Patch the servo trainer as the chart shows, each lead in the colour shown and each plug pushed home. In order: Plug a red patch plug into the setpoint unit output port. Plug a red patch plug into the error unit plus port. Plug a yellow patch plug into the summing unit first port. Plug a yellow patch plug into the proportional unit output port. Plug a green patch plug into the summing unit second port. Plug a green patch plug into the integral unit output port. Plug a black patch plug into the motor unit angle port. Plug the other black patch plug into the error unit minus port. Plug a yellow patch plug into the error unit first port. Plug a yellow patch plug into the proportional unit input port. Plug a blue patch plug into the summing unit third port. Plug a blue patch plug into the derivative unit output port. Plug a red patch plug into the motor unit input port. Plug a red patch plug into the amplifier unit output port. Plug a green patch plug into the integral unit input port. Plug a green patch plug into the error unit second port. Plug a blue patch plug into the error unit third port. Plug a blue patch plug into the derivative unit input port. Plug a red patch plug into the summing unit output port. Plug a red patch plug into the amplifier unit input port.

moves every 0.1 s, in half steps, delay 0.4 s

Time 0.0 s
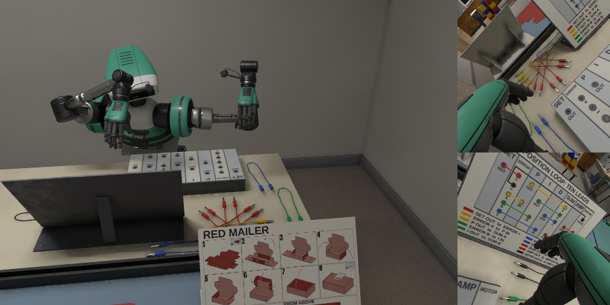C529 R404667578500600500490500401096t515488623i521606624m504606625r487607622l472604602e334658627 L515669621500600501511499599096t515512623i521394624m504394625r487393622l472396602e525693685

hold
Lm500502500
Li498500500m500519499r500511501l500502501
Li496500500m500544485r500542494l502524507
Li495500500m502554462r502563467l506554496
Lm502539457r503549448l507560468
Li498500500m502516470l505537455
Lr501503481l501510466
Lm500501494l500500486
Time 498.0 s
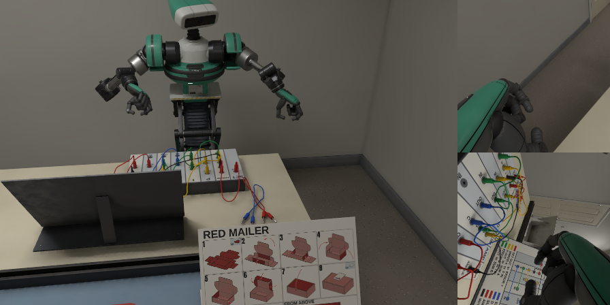C529 R405666628481559421597500477014t517527606i517568608m507544574r490540566l478539560e348674730 L563673631495598483403499522015t517474606i517432608m507456575r490460566l479461560e555656724

B508499495
B514499491
B519499488
B524499485
B529498482
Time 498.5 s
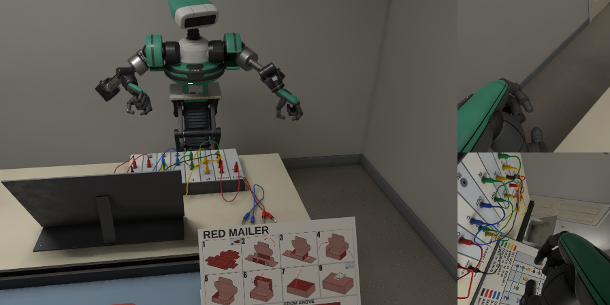C529 R404666628481559421597500476014t517527606i517568608m507544574r490540566l478539560e348674730 L563673630495598483403499523015t517474606i517432608m507456575r490460566l479461560e555656723

B532498479
B535497477
B538497476
R499500499 B540497475
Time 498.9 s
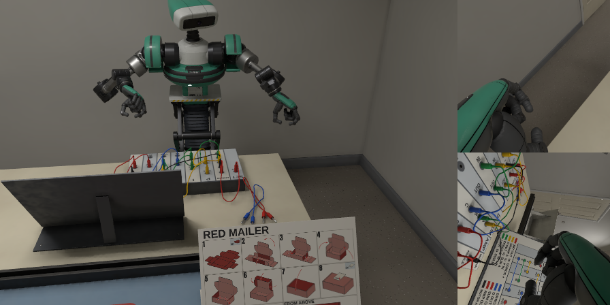C529 R399666621478559422596500473014t517527606i517568608m507544574r490540566l478539560e347674726 L557673617495598483404499527015t517474606i517432608m507456575r490460566l479461560e554656712

B539497475
B539497475
B538497475
B536498477
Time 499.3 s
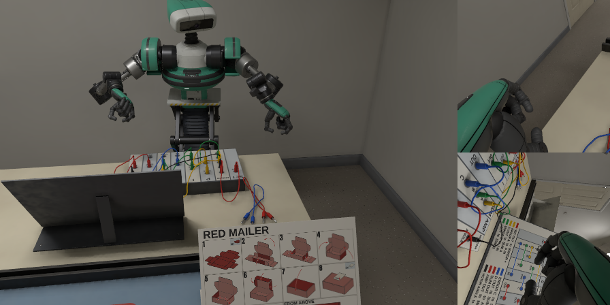C529 R387666608472559424594500465014t517527606i517568608m507544574r490540566l478539560e343674716 L545673592493598484406499534015t517474606i517432608m507456575r490460566l479461560e548656685

B533498479
B529498481
B525498484
L500496506499500499500 B520499488
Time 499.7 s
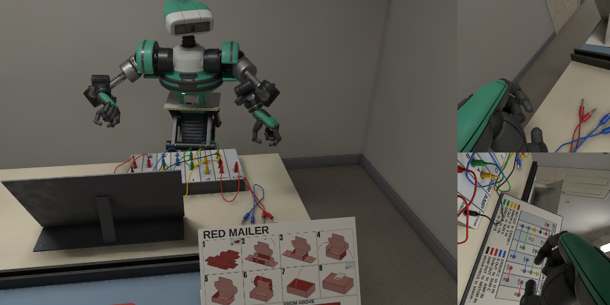C529 R376666599467559426591500459014t517527606i517568608m507544574r490540566l478539560e340674710 L533673572492598484408499540015t517474606i517432608m507456575r490460566l479461560e543656668

B514499491
B508499494
hold
hold
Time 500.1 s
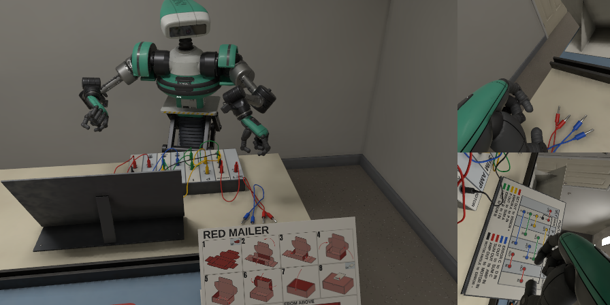C529 R367666591463559428589500455014t517527606i517568608m507544574r490540566l478539560e336674704 L522673556492598485411499545015t517474606i517432608m507456575r490460566l479461560e537656650

hold
hold
hold
hold
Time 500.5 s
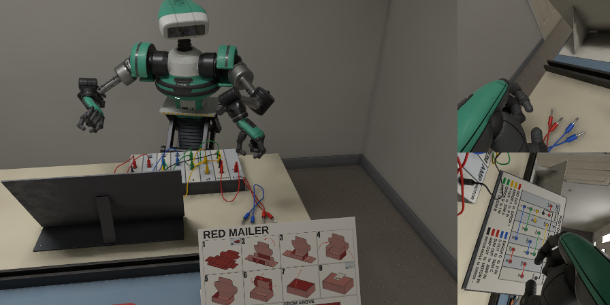C529 R365666589462559429588500453014t517527606i517568608m507544574r490540566l478539560e335674702 L519673553492598484411500546015t517474606i517432608m507456575r490460566l479461560e535656645

hold
hold
L500510500499500501500t499504501i499496500
L499524499496500502500t498508501i499490500
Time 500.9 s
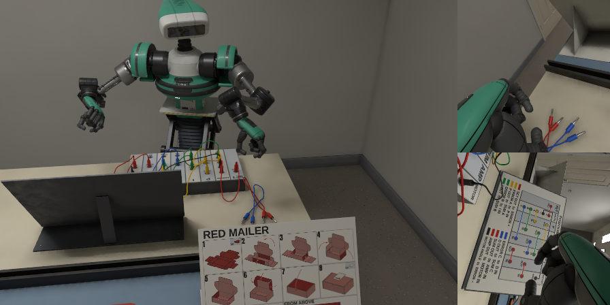C529 R365666589462559429588500453014t517527606i517568608m507544574r490540566l478539560e335674702 L519673553492598484411500546015t517474606i517432608m507456575r490460566l479461560e535656645

L497538497492500503500t497513506i498486506
L496546499490502505500t498515512i499484514
L496552499489502506500t499512514i499488514
L497552497489500506500
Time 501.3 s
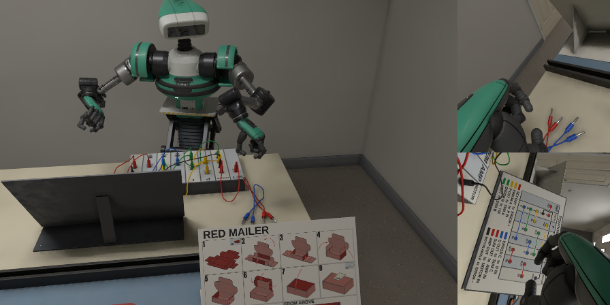C529 R365666590462559428588500453014t517527606i517568608m507544574r490540566l478539560e335674702 L519675553491598484411500546018t517476607i517430608m507456575r490460566l479461560e535656645

L497552497489500506500t501502504
L497554497490502507500
L496554499490502507500t500501500
L497552500490500505500t500502500
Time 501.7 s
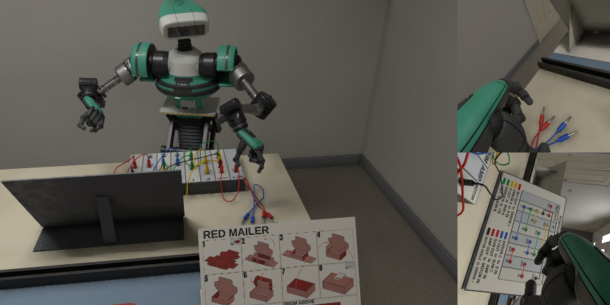C529 R365666590462559429588500453014t517527606i517568608m507544574r490540566l478539560e335674702 L518686552488596476412500547046t515494621i515410623m507456575r490460566l479461560e538664649

L500552500490500505500e513520521
L500554500489500506500e513518521
L499554499489502506500e511520521
L499554499489502506500
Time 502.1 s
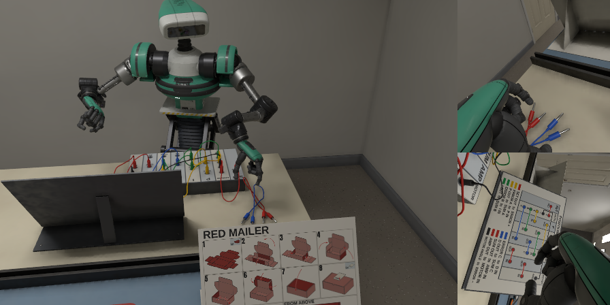C529 R365666590462559429588500453014t517527606i517568608m507544574r490540566l478539560e335674702 L517696551483594470412500548046t515494623i515411624m507456575r490460566l479461560e539669653

L500554500489500506500
L500552500489500506500
L500542500490500505500
L499530501494500503500
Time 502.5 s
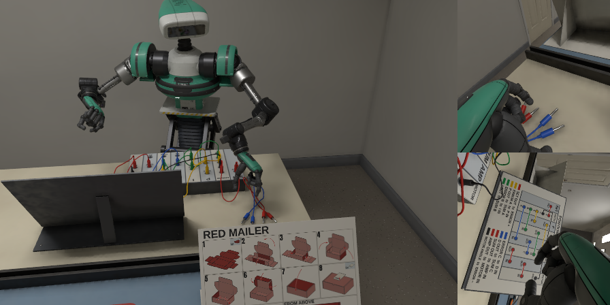C529 R365666590462559428588500453014t517527606i517568608m507544574r490540566l478539560e335674702 L517709551479590462413500549047t515496623i515411624m507456575r490460566l479461560e542674658

L499514501
hold
hold
L494508500506500503500
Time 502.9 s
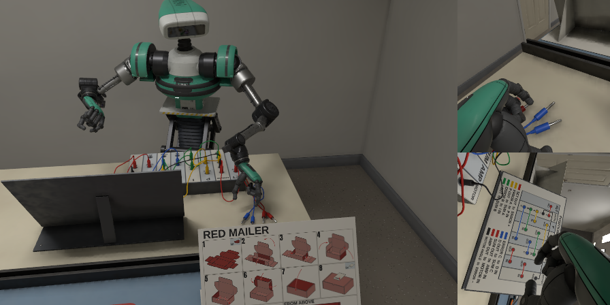C529 R365666590462559429588500453014t517527606i517568608m507544574r490540566l478539560e335674702 L516717550476587457413500548047t515496623i515411624m507456575r490460566l479461560e542678661

L487516499513498507500
L480524501519496509500
L477530501521494509500
L483528500516496507500
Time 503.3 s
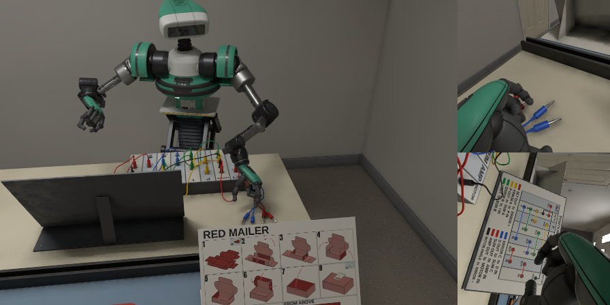C529 R365666590462559428588500453014t517527606i517568608m507544574r490540566l478539560e335674702 L516719551476587457413500548047t515496623i515411624m507456575r490460566l479461560e542678661

L492522500507498504500
L500516500
L504514498
L513508495
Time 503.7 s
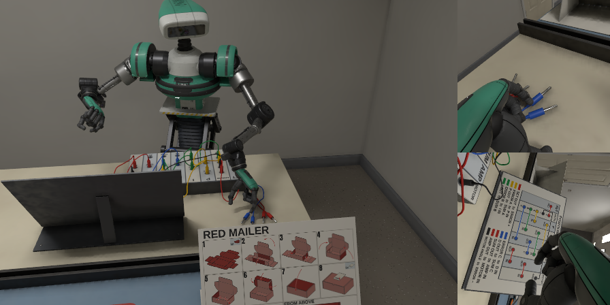C529 R365666589462559429588500453014t517527606i517568608m507544574r490540566l478539560e335674702 L512725551471590468411487545047t515496623i515411624m507456575r490460566l479461560e535679657

L517504491
L521502489
L521502489
L522500491
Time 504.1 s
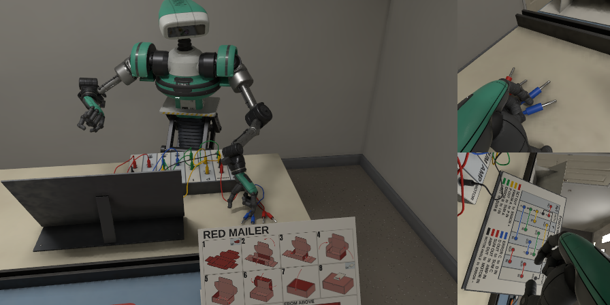C529 R365666590462559428588500453014t517527606i517568608m507544574r490540566l478539560e335674702 L512728551470590469411486544047t515496623i515411624m507456575r490460566l479461560e534679657

L520498491
L517496491
L511490494
L506480497e510488495
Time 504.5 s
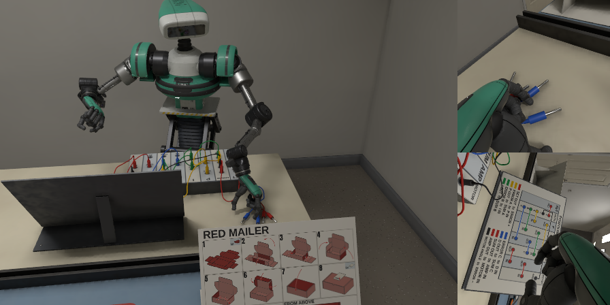C529 R365666590462559429588500453014t517527606i517568608m507544574r490540566l478539560e335674702 L516729548470590469411486544047t515496623i515411624m507456575r490460566l479461560e534678656

L500472500
L497474503
L497482503
L499490501
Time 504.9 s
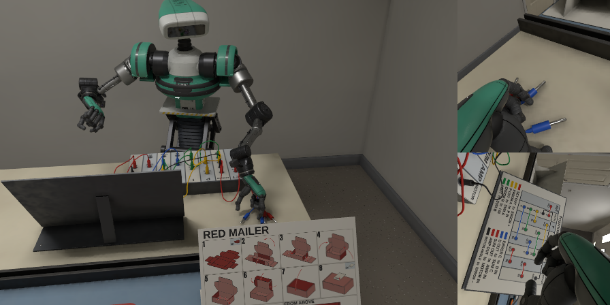C529 R365666590462559429588500453014t517527606i517568608m507544574r490540566l478539560e335674702 L519728547470590469411486544047t515496623i515411624m507456575r490460566l479461560e535677656

hold
hold
hold
Lt500497496i500506492
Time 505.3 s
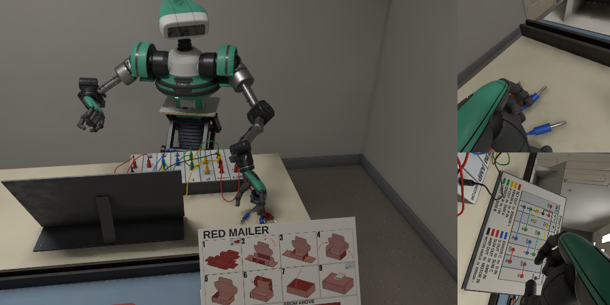C529 R365666590462559428588500453014t517527606i517568608m507544574r490540566l478539560e335674702 L519723547471590469411486544047t515496623i515411624m507456575r490460566l479461560e537676655

L499500501500500497500t500491489i501511484
L497500503497500494500t500489485i501511486
L497500503496500493500t501489488i502509492
L500500503496500493500t501489494i501510498
L497500503496500493500t501490498i501506499
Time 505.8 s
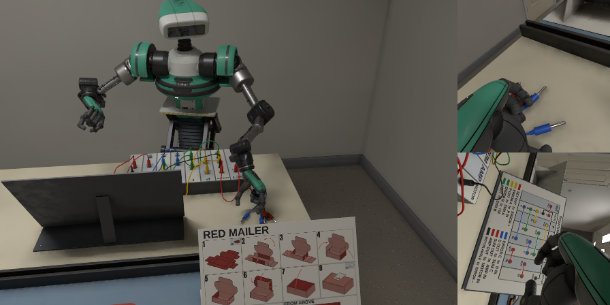C529 R365666590462559429588500453014t517527606i517568608m507544574r490540566l478539560e335674702 L519723547471591469411487544039t515491618i515419615m507456575r490460566l479461560e536676655

L497500503496500493500t500497500i500504500
L497500503496500496500i500502500
L500500503496500496500t500501500
L499500504496500493500t501497500
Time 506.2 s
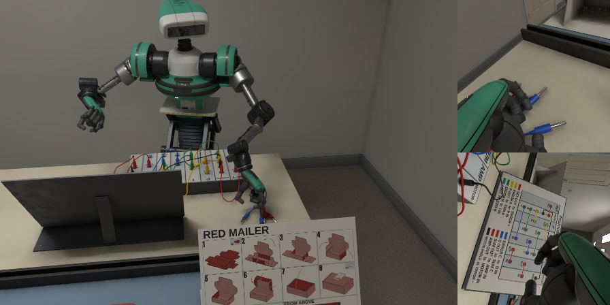C529 R365666590462559429588500453014t517527606i517568608m507544574r490540566l478539560e335674702 L519723548476591466411493545019t517477607i517431608m507456575r490460566l479461560e537676656

L496500507494500495500t501498499i501503499m500500499r500500499
L493500510494500497500i500500501r500500501
L492502512494500500500t500499500i500499500r500500501
L492502512494500503500
